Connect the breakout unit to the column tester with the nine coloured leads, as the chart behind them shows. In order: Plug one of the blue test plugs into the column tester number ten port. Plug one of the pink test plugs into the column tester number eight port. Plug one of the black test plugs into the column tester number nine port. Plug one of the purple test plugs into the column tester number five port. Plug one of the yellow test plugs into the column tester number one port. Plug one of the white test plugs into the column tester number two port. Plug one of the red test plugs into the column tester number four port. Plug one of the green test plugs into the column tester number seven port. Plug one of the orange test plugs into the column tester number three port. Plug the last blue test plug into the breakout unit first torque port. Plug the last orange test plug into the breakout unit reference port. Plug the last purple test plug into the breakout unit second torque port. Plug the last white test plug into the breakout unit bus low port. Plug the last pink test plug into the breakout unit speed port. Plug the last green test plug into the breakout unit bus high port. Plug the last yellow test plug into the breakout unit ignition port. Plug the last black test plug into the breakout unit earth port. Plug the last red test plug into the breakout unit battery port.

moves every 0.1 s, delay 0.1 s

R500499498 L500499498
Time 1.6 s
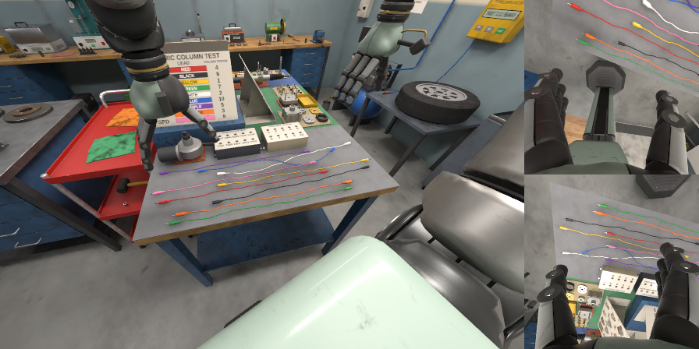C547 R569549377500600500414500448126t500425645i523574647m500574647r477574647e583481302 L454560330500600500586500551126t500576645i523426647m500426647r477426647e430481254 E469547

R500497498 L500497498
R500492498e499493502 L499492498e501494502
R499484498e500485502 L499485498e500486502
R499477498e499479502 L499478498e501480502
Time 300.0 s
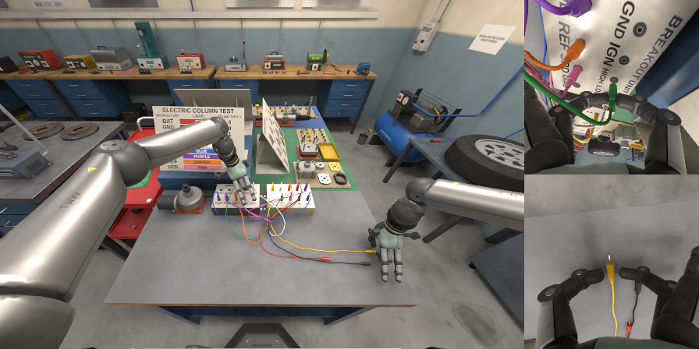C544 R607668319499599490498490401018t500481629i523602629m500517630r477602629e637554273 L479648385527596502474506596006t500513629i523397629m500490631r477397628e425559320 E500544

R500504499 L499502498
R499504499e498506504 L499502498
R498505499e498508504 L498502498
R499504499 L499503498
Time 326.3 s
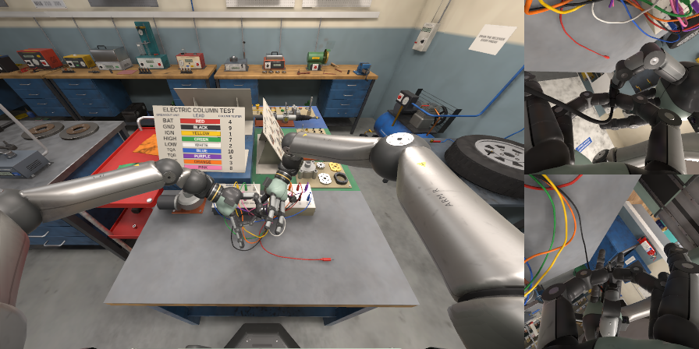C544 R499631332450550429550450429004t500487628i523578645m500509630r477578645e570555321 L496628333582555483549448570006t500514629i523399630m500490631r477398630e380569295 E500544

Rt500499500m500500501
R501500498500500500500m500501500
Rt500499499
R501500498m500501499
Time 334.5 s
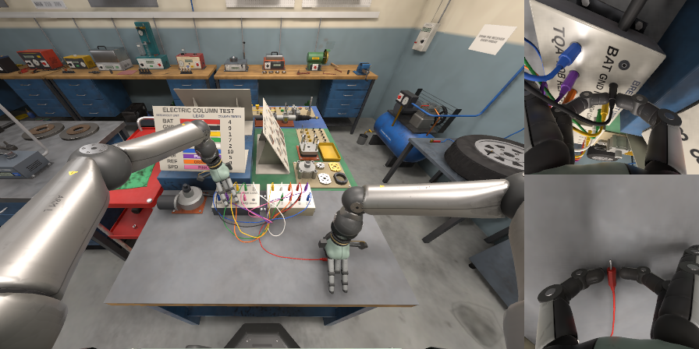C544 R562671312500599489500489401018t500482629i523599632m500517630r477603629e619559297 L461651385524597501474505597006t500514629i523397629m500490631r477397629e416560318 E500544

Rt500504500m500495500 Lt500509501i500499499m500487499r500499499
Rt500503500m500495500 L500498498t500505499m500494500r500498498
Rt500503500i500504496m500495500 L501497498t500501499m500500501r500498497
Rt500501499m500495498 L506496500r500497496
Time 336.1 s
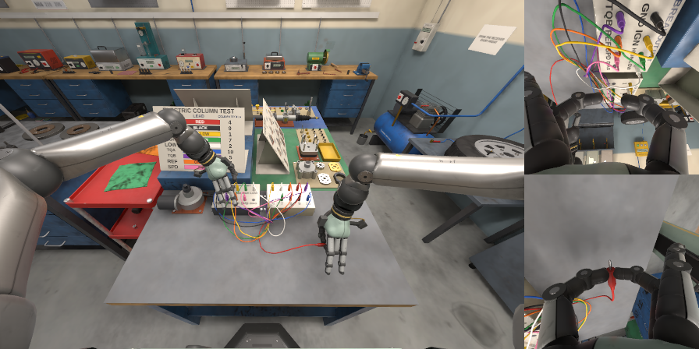C544 R551647316482595473510474404004t500488628i523584643m500510630r477584642e620548297 L473625366549587505507491599023t500521629i523398630m500481630r477402633e390555305 E500544

R464488511491496511500 L510486467506514489500r500498498
R464489510491496511500 L510487467506514489500
R465489510490496512500 L510487468506513489500e484504484
R465489511490496512500 L510488468506513489500r500497498e485502483
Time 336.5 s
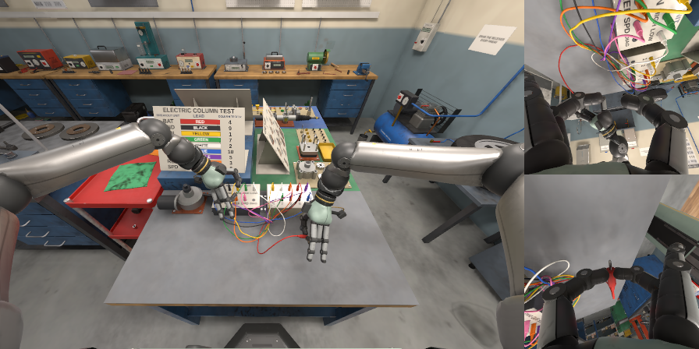C544 R535642321470586458521463409004t500488628i523584643m500510630r477579645e610550306 L478620352562578501525479595023t500521629i523398630m500481630r477403634e380558297 E500544

R465490511491496511500 L509488469507514489500e487505486
R464489510491496511500 L510487468507514489500r500496497e489508487
R464488510491496511500 L510486468506514489500r500495496e491505488
R465490510491497511500 L510489469506514489500e493504491
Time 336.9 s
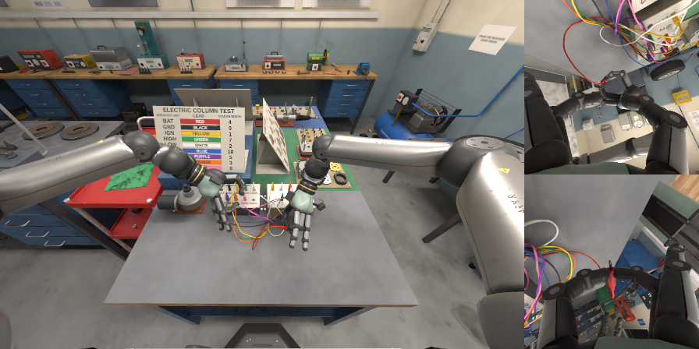C544 R519637326459572445533455417004t500488628i523584643m500510630r477579645e597553314 L482614339574568495538465585023t500521629i523398630m500481630r477401632e374560290 E500544

R466490510491497511500 L511491471506513489500
R469491509492497510500 L512498479505510491500
R473492507493497509500 L512508489504508494500
R481494505495498506500 L513520501
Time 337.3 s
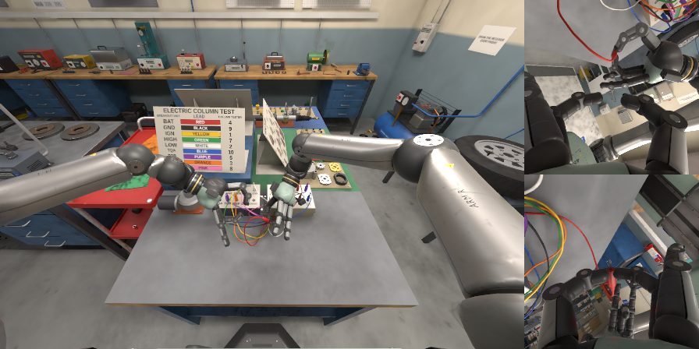C544 R504633330452557433545451425004t500488628i523584643m500510630r477579645e579555320 L487611327581557486547451574023t500521629i523398630m500481630r477398629e371562286 E500544

R489496503497499504500 L515528509500502499500
R497498500 L514529512
L513526511
R502499498 L510520508501499500500
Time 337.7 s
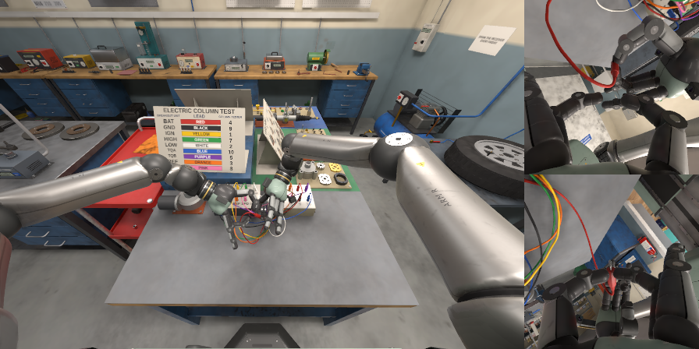C544 R498631332450550429550450429004t500488628i523584643m500510630r477579645e570555321 L493622330582554482549449571023t500521629i523398630m500481630r477397629e377567291 E500544

L507513505
L503507502
hold
hold
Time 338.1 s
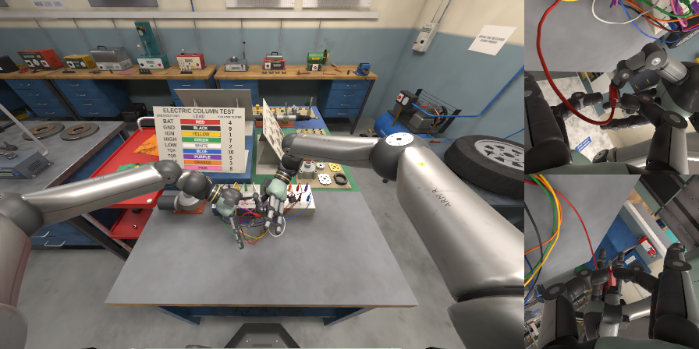C544 R498631332450550430550450429004t500488628i523584643m500510630r477579645e570555321 L495629333582554483549448571023t500521629i523398630m500481630r477397629e380571294 E500544

hold
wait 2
R501499497 L501499499
R502500497 L502499499
hold
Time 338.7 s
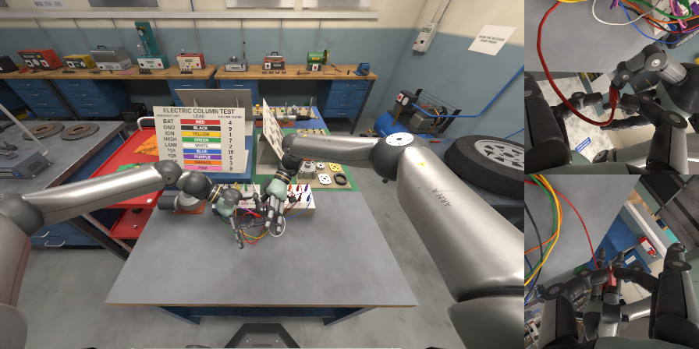C544 R498631332450550430550450429004t500488628i523584643m500510630r477579645e571555321 L495629333582555483548449571023t500521629i523398630m500481630r477397629e380571294 E500544

hold
hold
L501499498t500497500i500499499m500503500
L501499497t500495500m500505500
hold
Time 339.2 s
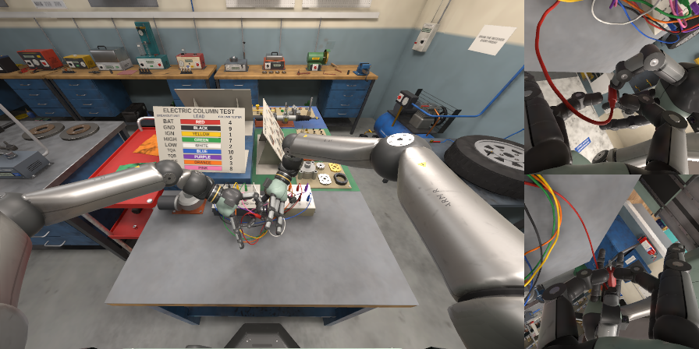C544 R499631332450550430550450429004t500488628i523584643m500510630r477579645e571556321 L496629333582555483548449571022t500521629i523398630m500481630r477397629e380571294 E500544

Lt500496500m500505500
Lt500497500m500505500
Lt500497500m500505500
Lt500502500m500505500
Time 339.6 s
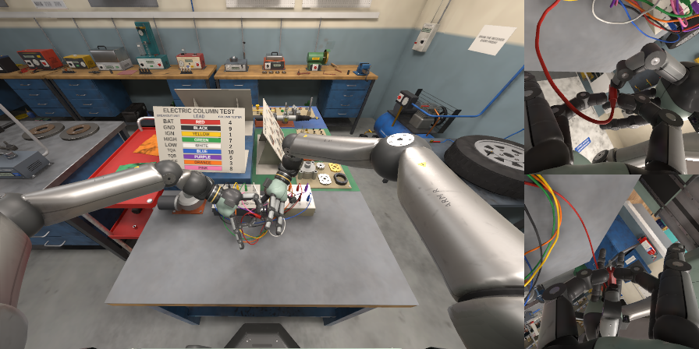C544 R499631332450550430550450429004t500488628i523584643m500510630r477579645e571556321 L496629332582555484548449571011t500516629i523399630m500487631r477397629e380571294 E500544

Lt500498498i500499499m500504497
Lt500491494i500501501m500514490r500503503
Lt500484490i500504504m500522483r500506505
Lt500483489i500507506m500524481r500506505
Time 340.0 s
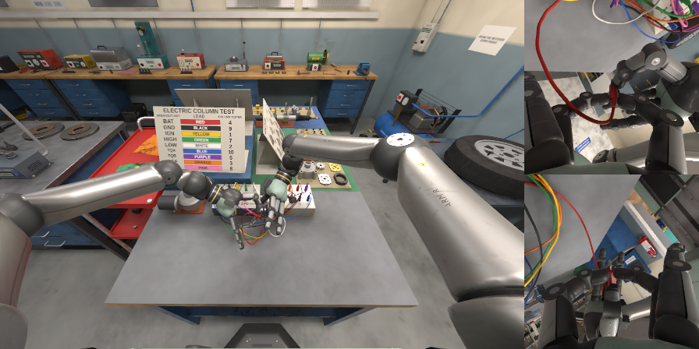C544 R499631332450550430550450429004t500488628i523584643m500510630r477579645e571556321 L496629332582555483548449571008t500516628i523399631m500491630r477398630e380571294 E500544

Lt500483489i500508506m500525481r500506505
Lr500506505
Li500506504m500526481r500506505
Li500506504m500526480r500506504
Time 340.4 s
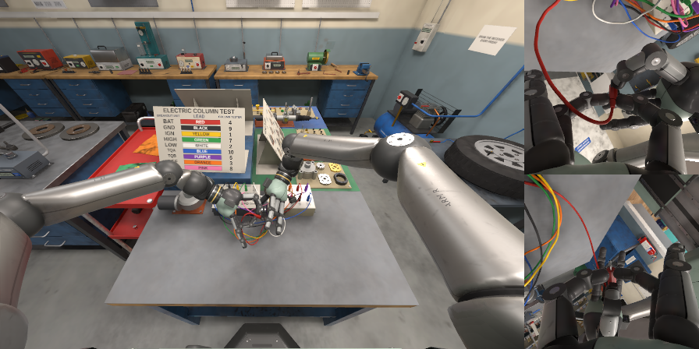C544 R499631332450550430550450429004t500488628i523584643m500510630r477579645e571555321 L496629332582555483549449571006t500514628i523408637m500490630r477405636e380571294 E500544

Li500506504
Li500505503r500503502
Lr500504502
Lt500482488i500493495m500527479r500494495
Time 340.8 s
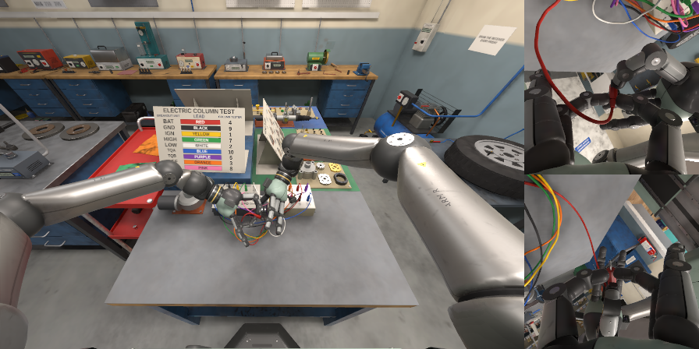C544 R499631332450551430550450429004t500488628i523584643m500510630r477579645e571555321 L496629332582555483549449571006t500514628i523415642m500490630r477411640e380571294 E500544

Li500487491r500488491
Li500486490r500486489
Li500488490r500489491
Lr500494495
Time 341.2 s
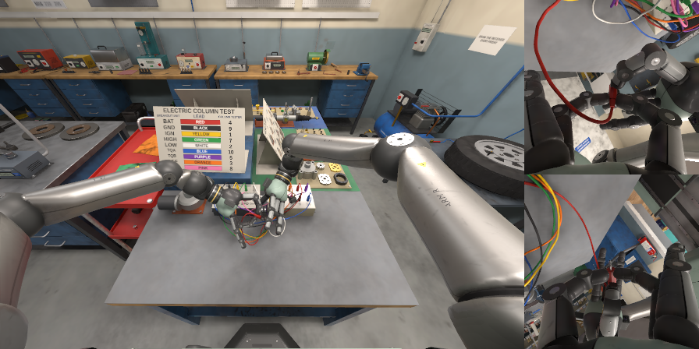C544 R499631332450551430550450429004t500488628i523584643m500510630r477579645e571555321 L496629332582555483549449571006t500514628i523402633m500490630r477401632e380571294 E500544

hold
hold
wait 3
Rt500508495i500503499m500485490
Rt500499500i500501500m500499500
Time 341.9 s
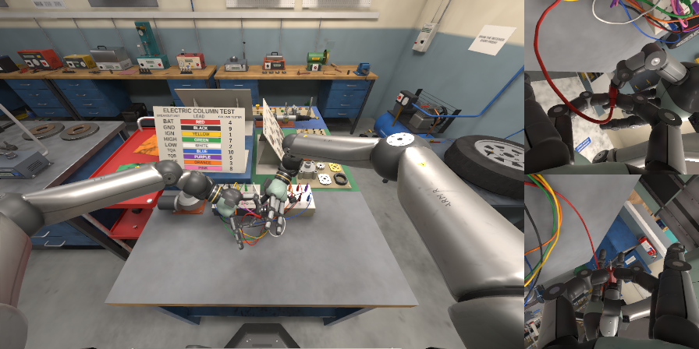C544 R499631332450551430550450429004t500488628i523584643m500510630r477579645e571555321 L496629332582555483549449571006t500514628i523397628m500490630r477396628e380571294 E500544

Rm500500501
Ri500498501m500501500
Rt500499500
R501500498i500499500m500501499r500502499
R507501501t500495500i500505497m500506499r500506497
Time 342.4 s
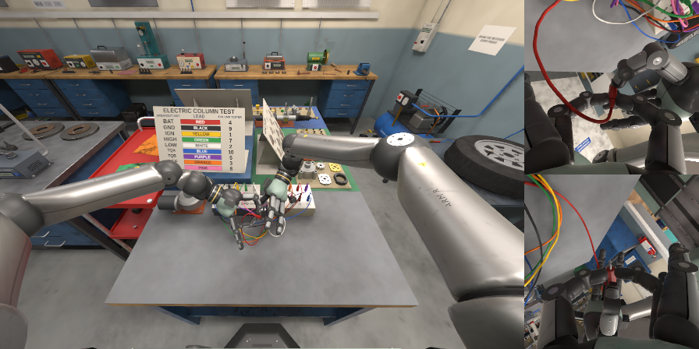C544 R499631332450550430550450429008t500486628i523583644m500511631r477579645e571555321 L496629332582555483549449571006t500513628i523397628m500490630r477396628e380571294 E500544

R515503504t500491500i500512492m500509499r500514492 L500499499
R529504505502501498500t500493500i500513491m500508500r500516491 L498500502499498501500
R541503504504502495500t500497501i500513490m500504501r500514490 L494500507498496503500
R549498497508504492500i500509493m500500501r500510492 L489499514496492507500
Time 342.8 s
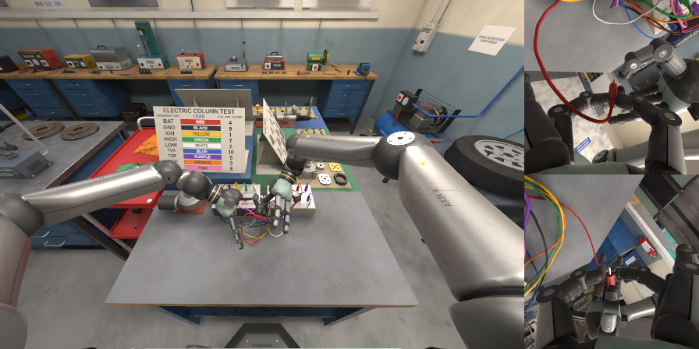C544 R505633334450552430549450428022t500479628i523592638m500519630r477591638e573554321 L495629333582555484548449572006t500513628i523397628m500490630r477396628e380571294 E500544

R552494489512505489500i500506495r500507494 L484499520494489509500
R552491486513505487500i500503497r500505496 L482499522493487510500
R551491485513505487500 L480499524493486511500
R548491486513504487500 L479499526493486511500
